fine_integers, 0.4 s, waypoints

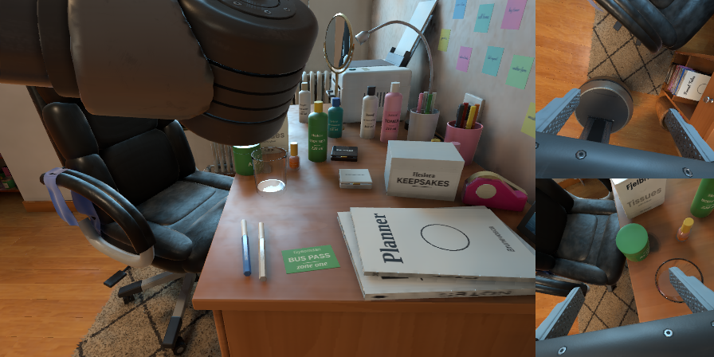R 547 -519 940, 56 10 -82, 0 -99 -13, 110. L 517 -84 1036, 1 0 -100, -1 -100 0, 110. Camera -64 -647 1108, 88 8 -46, 6 -100 -6
54724,-51914,93959,-28894,585,-8829,11000,51708,-8445,103556,-31410,101,-141,11000

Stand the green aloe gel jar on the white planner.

62939,-52836,88804,-31076,1122,-5428,11000,51723,-8449,103565,-31411,124,-130,11000
